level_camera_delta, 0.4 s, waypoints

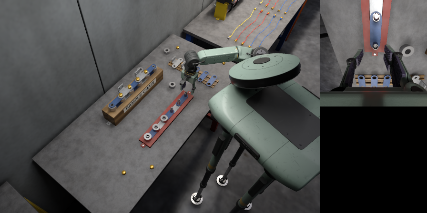R 163 1174 965, 0 100 0, -80 0 60, 55. Base. Camera 1259, 0 81 58, 100 0 0

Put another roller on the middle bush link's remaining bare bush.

R500500500500500500500 B517442500
